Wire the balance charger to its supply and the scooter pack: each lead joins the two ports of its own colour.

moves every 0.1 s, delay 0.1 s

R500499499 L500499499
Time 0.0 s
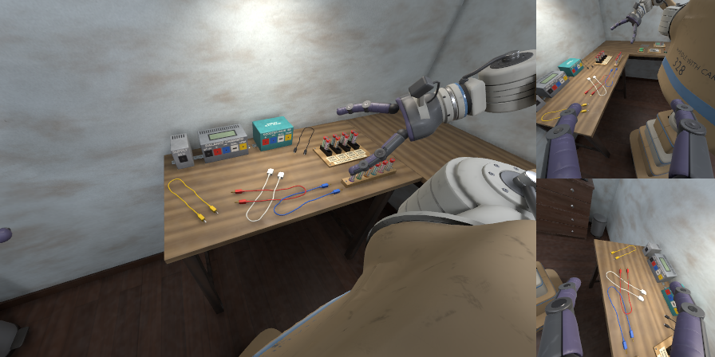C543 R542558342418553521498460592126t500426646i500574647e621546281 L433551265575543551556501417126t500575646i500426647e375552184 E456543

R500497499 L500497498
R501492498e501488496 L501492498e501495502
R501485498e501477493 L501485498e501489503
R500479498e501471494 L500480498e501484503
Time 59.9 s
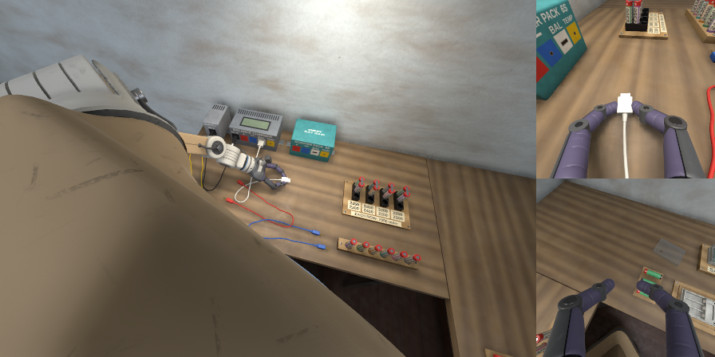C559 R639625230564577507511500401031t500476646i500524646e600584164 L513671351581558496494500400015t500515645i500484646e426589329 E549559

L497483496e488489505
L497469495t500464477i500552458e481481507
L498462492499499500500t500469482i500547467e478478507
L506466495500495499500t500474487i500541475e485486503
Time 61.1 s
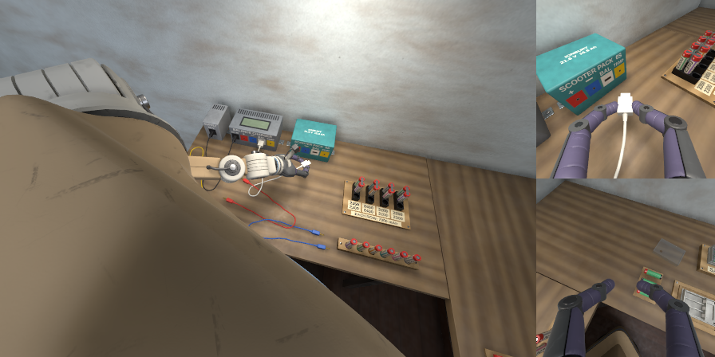C559 R639625230564577507511500401031t500476646i500524646e600584164 L532653357566557548558501419015t500515645i500484646e430600313 E549559

L520505508501462501500e589517460
L520510514501466501500t500463475e591503472
L519513518501472501500
L513512516501481501500
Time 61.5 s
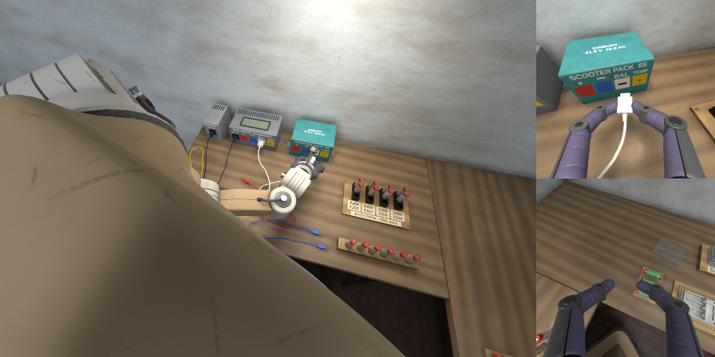C559 R639625230564577507511500401031t500476646i500524646e599584164 L539656362533557575592500460015t500515645i500484646e462608298 E549559

L507508511500489501500
L502504506
Lt500465478i500552458
Lt500469482i500547466
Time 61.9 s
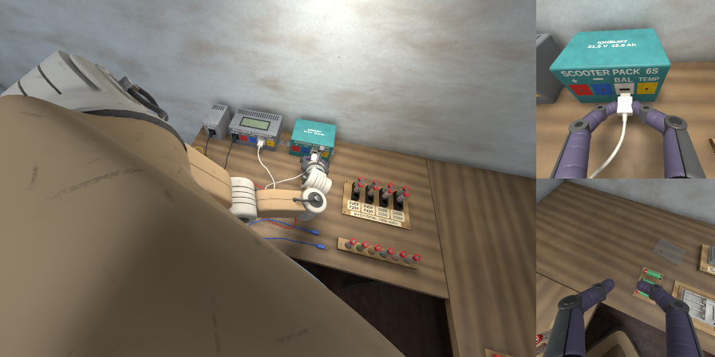C559 R638625230564577507511500401031t500476646i500524646e599584164 L543660367518557580597501478015t500515645i500484646e480604296 E549559

Lt500474487i500541474
Lt500480491i500534481
L499499500t500482493i500531484
Li500530484
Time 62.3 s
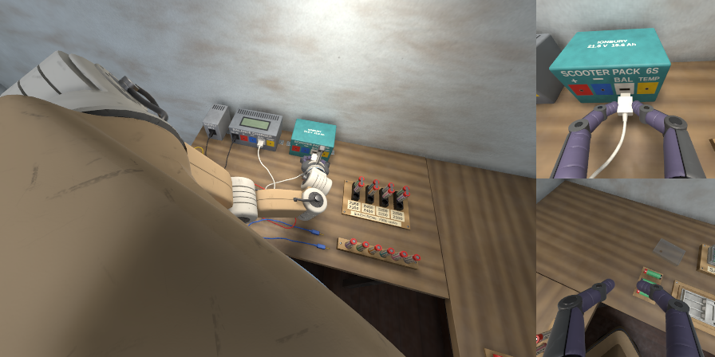C559 R639625230564577507511500401031t500476646i500524646e599584164 L543660367518557580597502478015t500516645i500484646e480604296 E549559

hold
hold
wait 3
L497499501
hold
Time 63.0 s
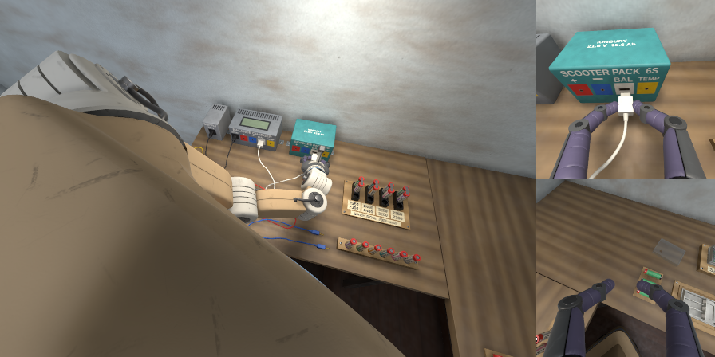C559 R639625230564577507511500401031t500476646i500524646e599584164 L543660367518557580597502477016t500517646i500484646e480604296 E549559

hold
hold
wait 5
L499499503500501499500
L499499506500502498500
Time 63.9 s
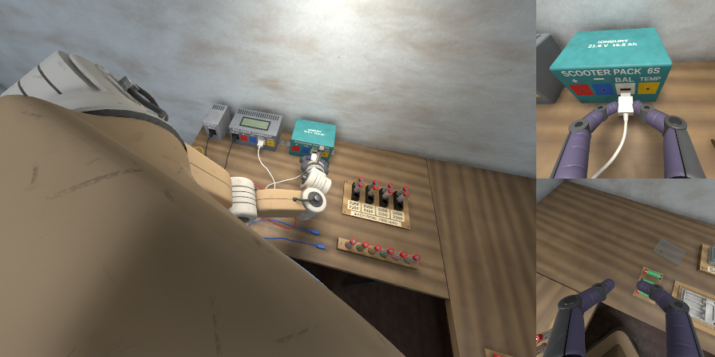C559 R639625230564577507511500401031t500476646i500524646e599584164 L543660368518557580597501477016t500517646i500484646e480604296 E549559

L499499507
L499499506
L501499506
L501498507
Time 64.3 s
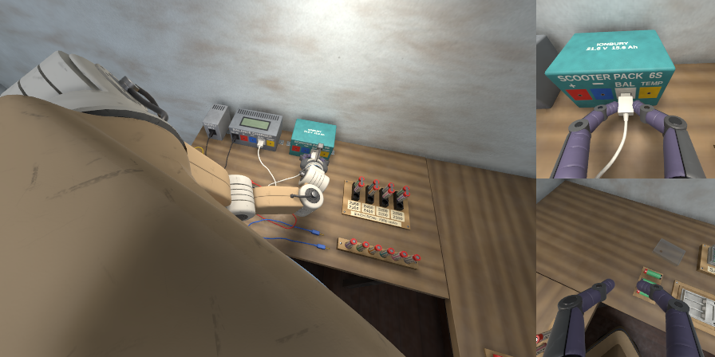C559 R639625230564577507511500401031t500476646i500524646e599584164 L543661370520557580597500476016t500517646i500484646e479604298 E549559

L501498509t500476488i500535480
L501498512t500472485i500539476
L501498513t500468482i500543471
L501498514t500465478i500547465
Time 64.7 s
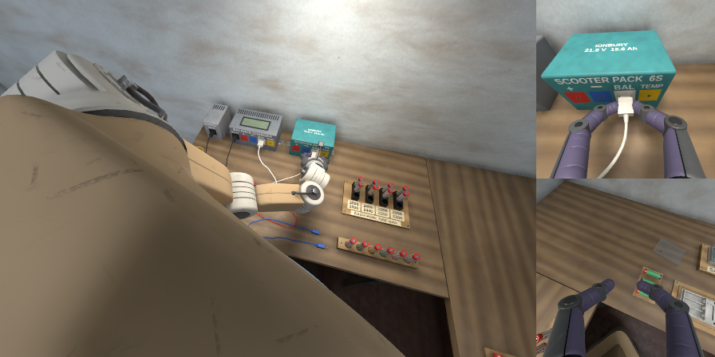C559 R639625231564577507511500401031t500476646i500524646e600584165 L544661373520558579597500476015t500516645i500484646e480604300 E549559

L501498514t500463475i500551459
L501499513t500461473i500552456
Lt500462474i500553457
hold
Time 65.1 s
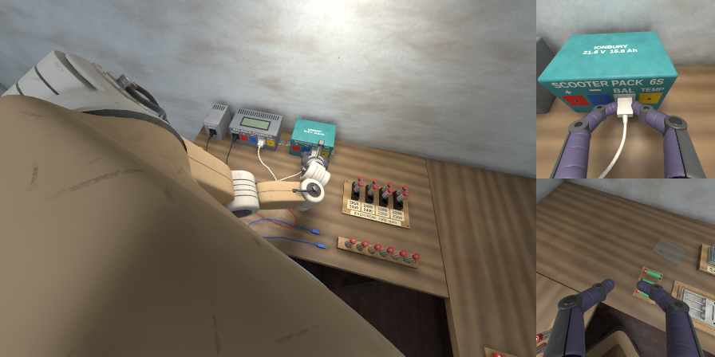C559 R639625231564577507511500401031t500476646i500524646e600584166 L544661374520558579597500476014t500515644i500484645e481603301 E549559

hold
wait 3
L499498505
L498498501t500470483i500544471
L498498501t500489495i500518493
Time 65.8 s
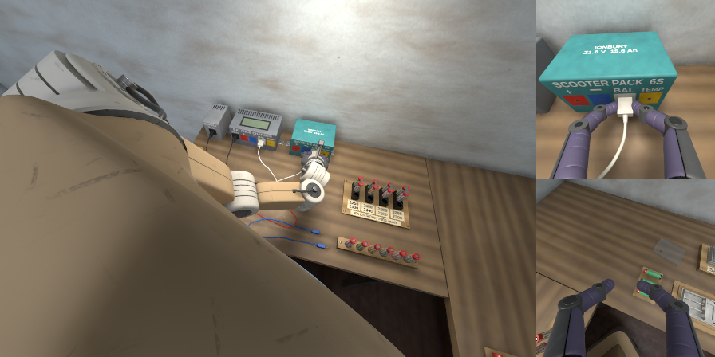C559 R639625231564577507511500401031t500476646i500524646e600584165 L544661374520557579597500476014t500515645i500484646e481603301 E549559

L498498501t500501500i500499500
Lt500503500i500497500
Lt500502500i500497500
hold
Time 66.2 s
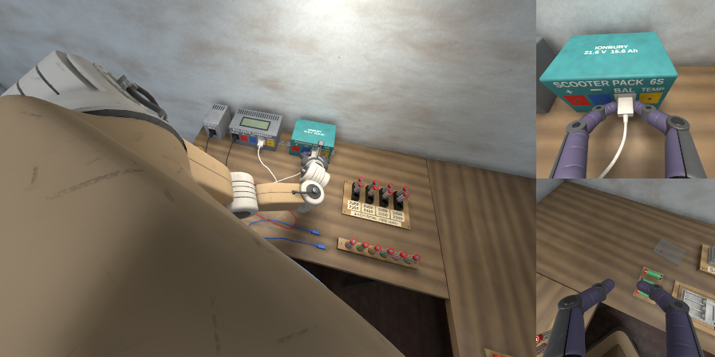C559 R639625230564577507511500401031t500476646i500524646e599584164 L544661373520557580597500476020t500518645i500482646e480604299 E549559

Lt500501500
hold
L498499499
Li500499500
hold
